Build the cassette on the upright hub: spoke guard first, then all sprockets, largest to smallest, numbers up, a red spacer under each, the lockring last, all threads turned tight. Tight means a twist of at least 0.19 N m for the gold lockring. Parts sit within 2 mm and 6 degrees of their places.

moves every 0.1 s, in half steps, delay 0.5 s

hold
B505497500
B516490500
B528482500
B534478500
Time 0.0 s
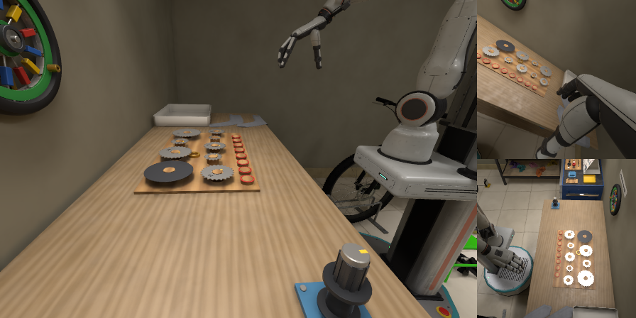C523 R571496513501600499400501503136t521485675i530648677m506649678r482650673l460647646e662439432

B531479500
B520487500
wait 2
R506496496
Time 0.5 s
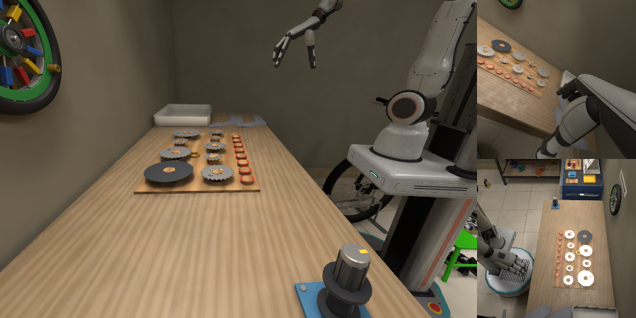C523 R563496518500600500400500504136t521484675i530648677m506649678r482650673l460647646e656439436

R500500500
hold
hold
hold
hold
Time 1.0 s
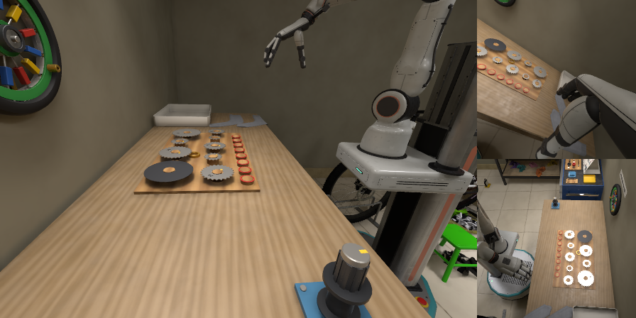C523 R556496523501600499400501503136t521484675i530648677m506649678r482650673l460647646e647439443

Rr500499500
Ri502500500m501500500r500474501l501492504
Ri503500500m502500500r501432485l504456509
Ri503500500m503500500r503413443l509416484
Rr503441428l509421443
Rr503478446l506460435
Rr501498480l501495461
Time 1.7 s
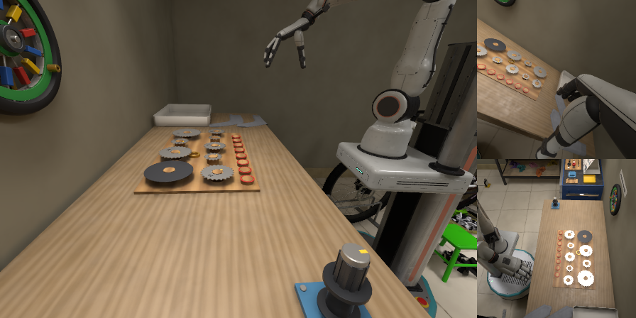C523 R556496523501600499400501503136t521484675i530648677m506649678r482650673l460647646e647439442

Rl500502486
Rr500501494l501500494
R494504490500498500500l500500497
R485510480l500500498
R471516462502494501500
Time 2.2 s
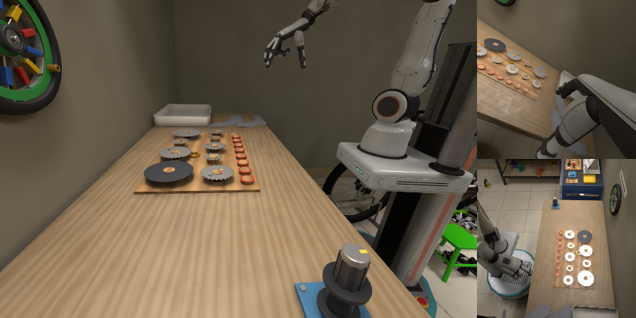C523 R556496523501600499400501504136t521484675i533648677m509649678r486557603l470553600e647439442

R460522448504492502500
R448532429504492500500
R436538415504490502500
R428542404504490502500
R424546400503490504500
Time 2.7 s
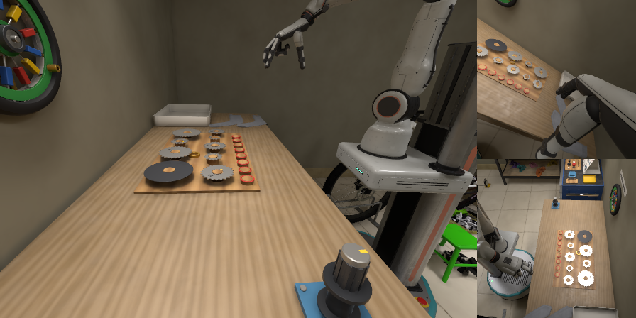C523 R555497521501600499400501503136t521484675i533648677m509649678r486557594l470556585e648439442

R422548394503490504500
R423548397503490504500
R423548397502488505500
R421548396502488505500
R424548398502488505500
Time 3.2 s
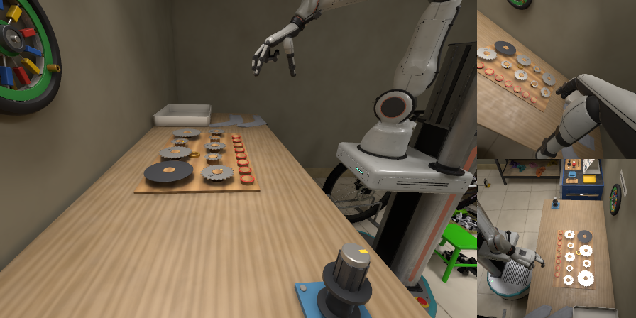C523 R539506502501600503400502494136t521484675i533648677m509649678r486557594l470556585e651439441

R423548397502488505500
R423546397502490505500
R423546397502490505500
R424546398502488505500
R424548398502488505500
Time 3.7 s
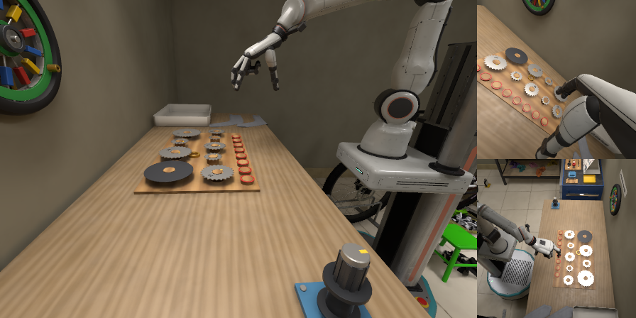C523 R518520474501600507401502484136t521484675i533648677m509649678r486557594l470556585e646439447

R424548398502488505500
R424546398502488505500
R423546397499490506500
R424548398499490506500
R425548400502490505500
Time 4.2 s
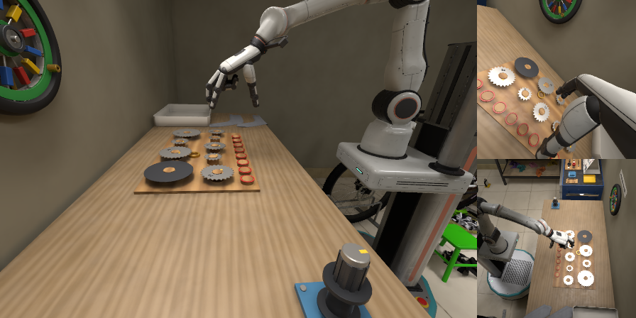C523 R496533447499599511403501474136t521484675i533648677m509649678r486557594l470556585e627440448

R424546400502490505500
R430546405499490506500
R437548417499490506500
R449550434501492507500
R466548455500494504500
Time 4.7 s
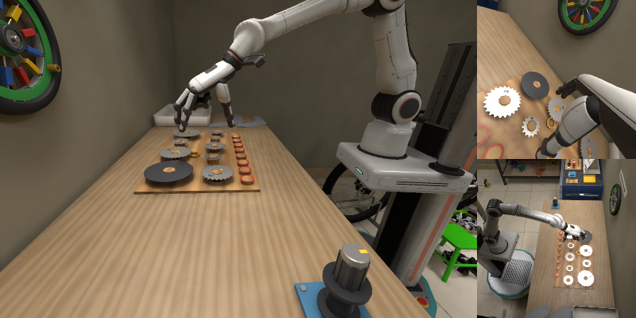C523 R475546419496599513407501465136t521484675i533648677m509649678r486557594l470556585e604448442

R480540477
R492528494
R499514502498500504500
hold
hold
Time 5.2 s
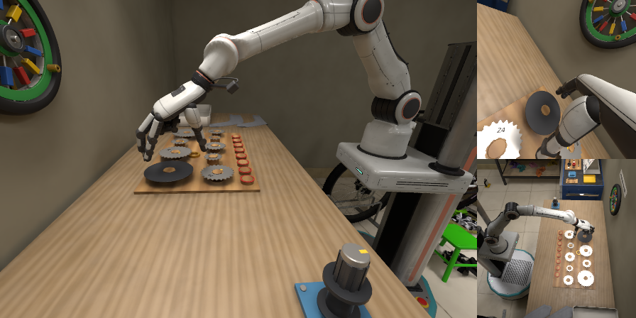C523 R457560396493598516410501456136t521484675i533648677m509649678r486557594l470556585e584464431

hold
hold
hold
R502496501
R504494502
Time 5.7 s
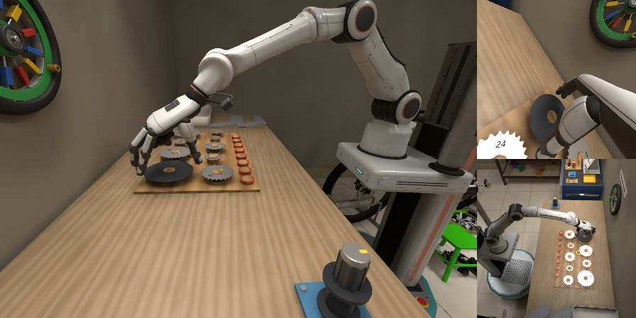C523 R454567392491598515411499455136t521484675i533648677m509649678r486557594l470556585e580468429

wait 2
R501498503
hold
R501504503
R497516501
R496526500502500501500
R498524499
R502516501
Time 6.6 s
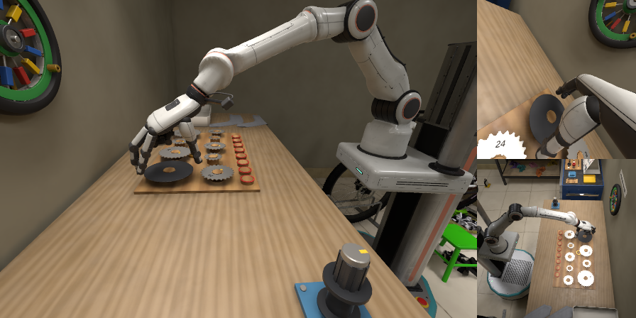C523 R454567392491598515411499455136t521484675i533648677m509649678r486557594l470556585e581468429

R504508502
hold
R502500501
R501498503
Rt500505501i500492501m500495500
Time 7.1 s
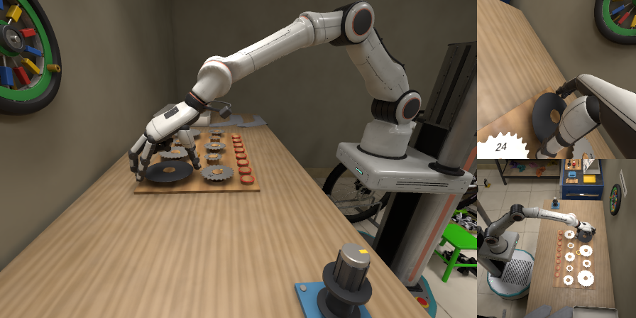C523 R453572392491598516411499455136t521484675i533648677m509649678r486557594l470556585e579470429

hold
Rt500504501i500494500m500495500
Ri500501500m500495500
Rt500505501i500498501m500499500
Rt500508502i500496501m500499500r500500497l500500497
Ri500494501r500500496l501500496
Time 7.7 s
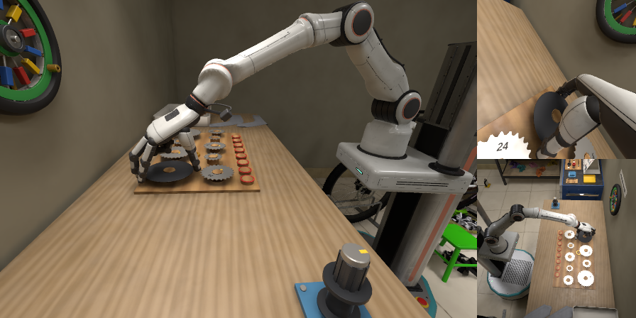C523 R453573392491598516411499455136t521487676i533643678m509646678r486557594l470556585e579470428

Ri500495501m500498500r500500496l501501496
Rr500500496l501501496
Rr500500496
Rr500501496l500501497
Rt500509502i499494501m500497501r500501496l500501497
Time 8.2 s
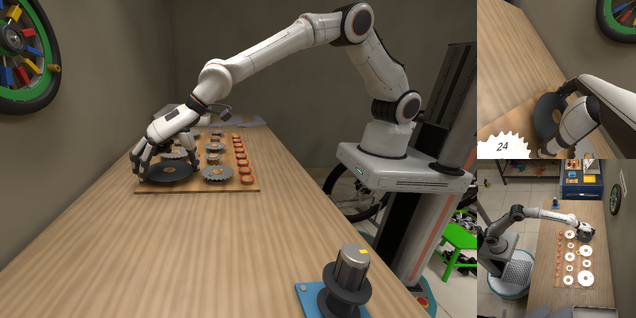C523 R453573392491598516411499455132t521490676i534642678m509643678r486557592l470556583e579470428

Rt500510502m500496501r500501496l500501497
R502496501r499501496l500501497
R502494501t501510502l500501497
R502492501r499501497l500501498
Rr500502498
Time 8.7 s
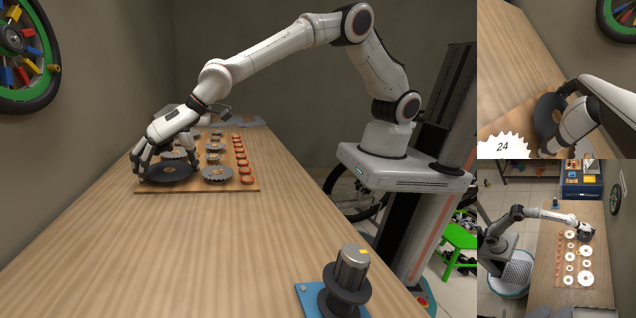C523 R453573392491598516411499455131t521490677i534642678m509643678r486557586l470557577e579470428

hold
hold
R501488503t500509502i499494502r500502499l500500499
R503476504
R504458502
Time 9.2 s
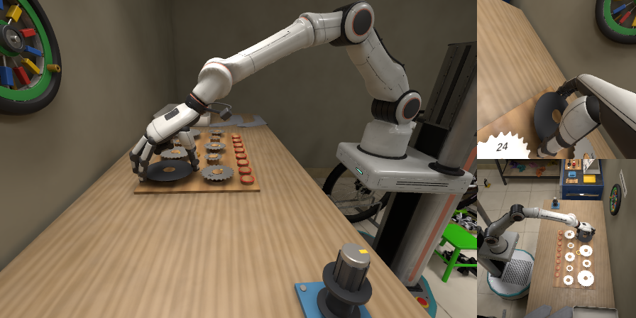C523 R453572392491598516411499455130t522491677i534642678m509643678r486559581l469559573e579470428

R506448496
R518442482
R534444465
R553454445500500500500
R566466427
R579474413
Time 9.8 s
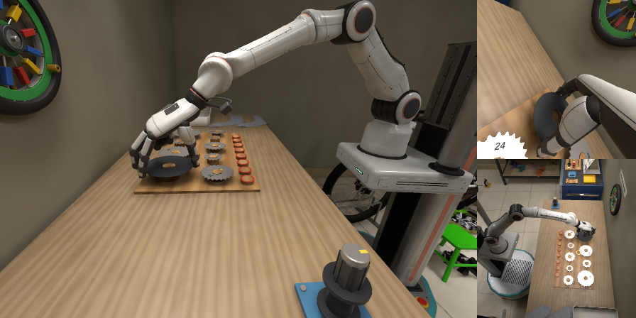C523 R453568392491598516411499455131t522490677i533642678m509642678r486561579l468559572e580469429

R584480407
R588482402
R587484404
R588484402
R586482403
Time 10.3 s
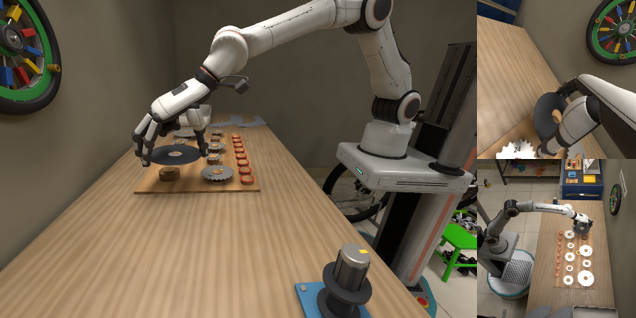C523 R463555380490598516411498455131t522490677i533642678m509642678r486561579l468559572e589461426

R585482405
R588482402
R588484402
R586486403
R574488418
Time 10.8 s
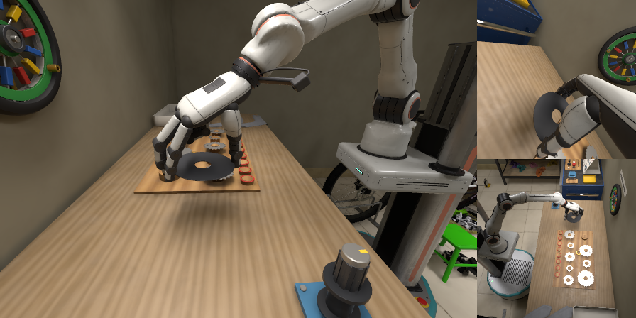C523 R486551353490598516410498455131t522490677i533642678m509642678r486561579l468559572e601455418

R564490431498500499500
R547492452
R532494469
R516496485
hold
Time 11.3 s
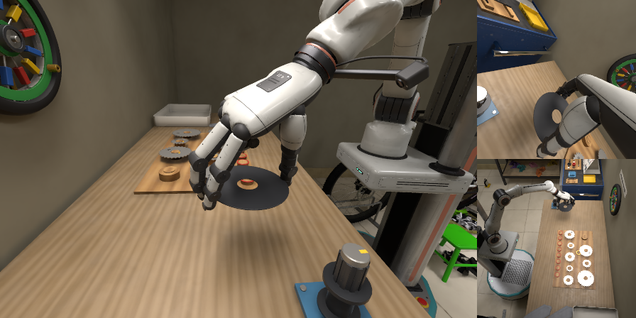C523 R509547326490598517410498455131t522490677i533642678m509642678r486561579l468559572e610455409

hold
hold
R509496495
R519496487
R533496473
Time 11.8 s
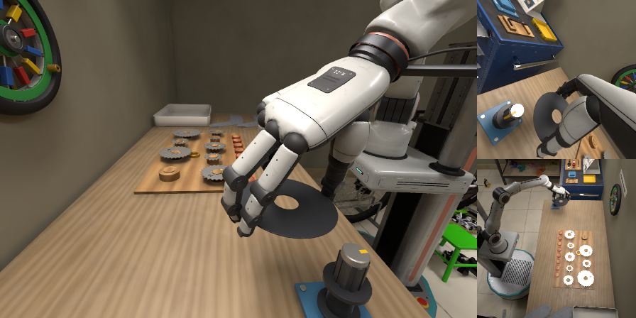C523 R520545314490598516410498456131t522490677i533642678m509642678r486561579l468559572e613456404

R543498465
R554498457
R558500452500498500500
R552504456t499509502m501497500
R540512466
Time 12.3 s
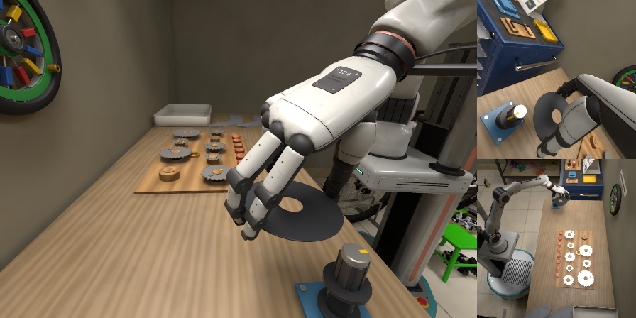C523 R522545312490598516410498455131t522490677i533642678m509642678r486561579l468559572e613456404

R526516482
R512516493
R503508499
hold
hold
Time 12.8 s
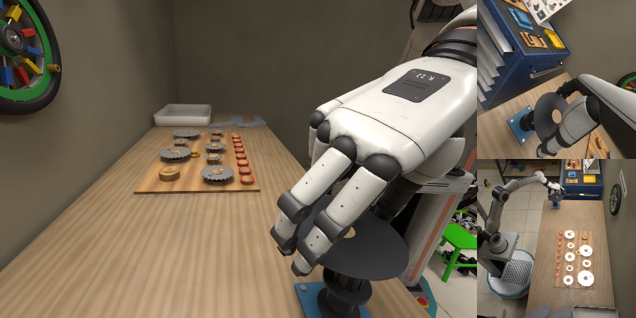C523 R535546300490598516411498455131t522490677i533642678m509642678r486561579l468559572e617459398

R504502502498500499500
R504508502
R503512504498500499500
R501512503
R501510503
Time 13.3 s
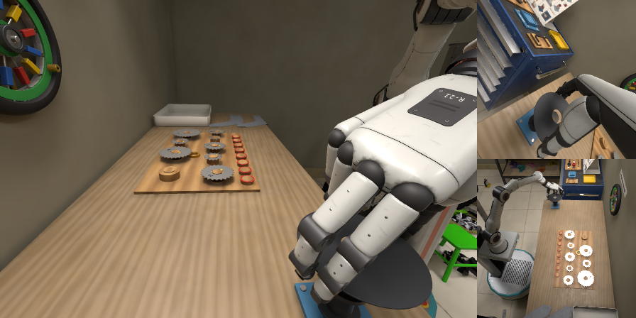C523 R538549297490598516411498455131t521490677i533642678m509642678r486561579l468559572e617460396

R501512503t501509502m500497500
R501514503
R502516501
R502518501
R502518501
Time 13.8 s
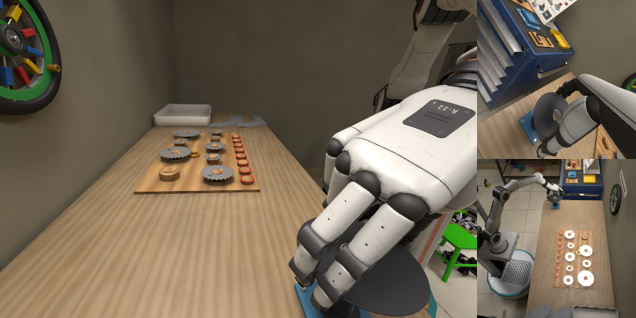C523 R538552297491598515411498455131t521490677i533642678m509642678r486561579l468559572e617460396

R501518503
R501518503t501507501i500495501m500498500
R501518503t500502500i500498500m500499500
R502516501t500499500i500501500m500501500
R502510501t500499500i500502500m500502500
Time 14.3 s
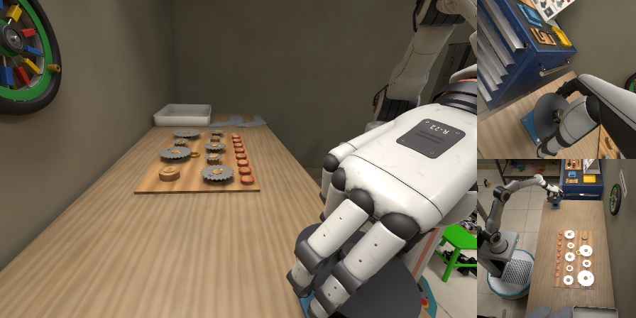C523 R538557297491598515411498455130t521490677i533642678m509642678r486561579l468559572e617461395

Rt500499500m500502500
R501498503t500498500m500503500
Rt500497499i500503500m500504500
hold
Ri500503500m500502500r500500504l500499502
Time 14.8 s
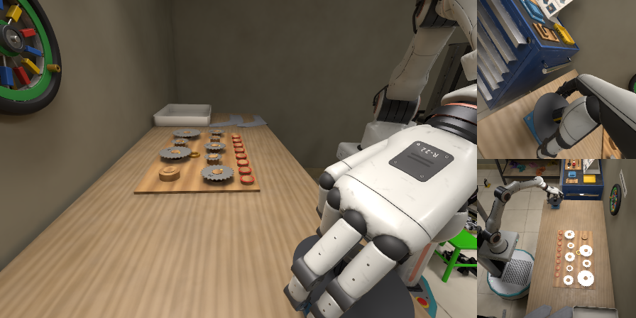C523 R538562297491598515411498455133t521488676i534643678m509643678r486561579l468559572e616462394

Rm500501500r500496508l501497507
Rr500498505l501498505
Rr500497508l501498508
Rr500499507
R502492501l501499506
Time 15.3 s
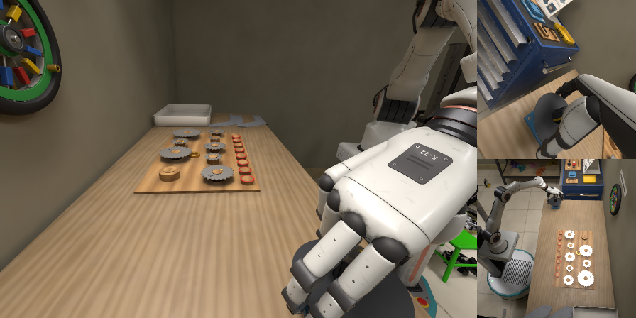C523 R538562297491598515411498455136t521485675i534647677m509647678r486561579l468559572e616462394

R502482501t500504501i500499500r500500503
R501464503t500511501i500494500m500494499
R501450503t500516501i500490500m500489500
R501432503t500513500m500488500
R502422505t500512500i500491499m500487500
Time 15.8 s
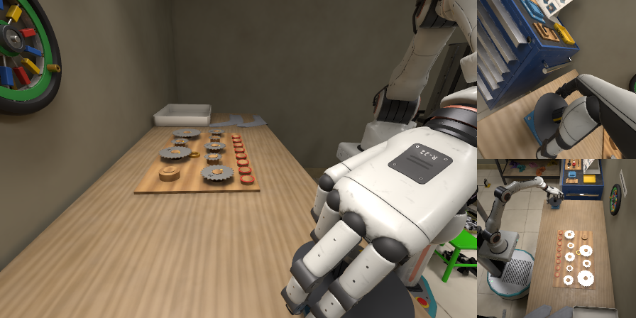C523 R538562297491598515411498455136t521485675i534646678m509648678r486557592l469555582e616462394

R494432532500498500500t500513500i500490500m500488500
R480454570498496499500t500515500i500489500m500488500
R468480600497494496500t500513500i500488500m500488500
R466500608497492496500t500510500i500489500m500488500
R467514613497490496500t500509500i500489500m500488500
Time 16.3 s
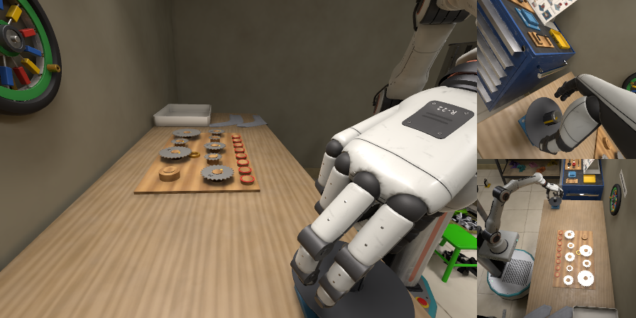C523 R538550297490598515411498455112t521502676i533635678m509636678r486557593l470555584e617460396

R467518613495490496500t500508500i500488500m500488500
R467520611495490496500t500507500i500488500m500489500
R467522611495490496500t501500500i500499500m500499500
R467522611495488496500t500497500i500499500m500499500
R466522608495488496500t500502500i500498500m500498500
